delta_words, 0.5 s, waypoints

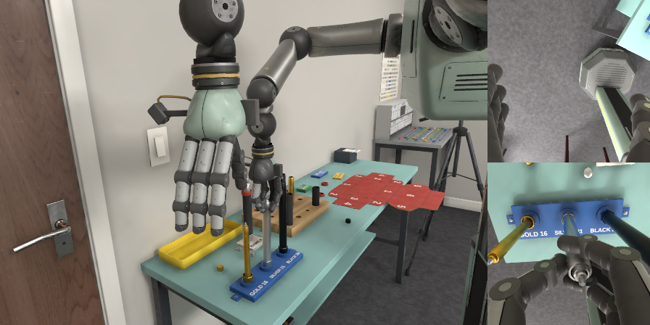R 43 352 827, 1 100 1, 61 -2 79, 16, tips 0 -9 141, 23 -1 139, 0 25 148, -23 0 140. L -35 157 409, 0 100 0, 32 0 95, 126, tips 0 76 145, 23 -74 147, 0 -74 147, -23 -74 147. Base. Camera 524, -1 26 97, 100 4 0

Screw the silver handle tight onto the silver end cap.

R left 1 away 1 cw 67 tipleft 1 close 14t500502500i500509505m500481495r500509505 L near 1 B500500500
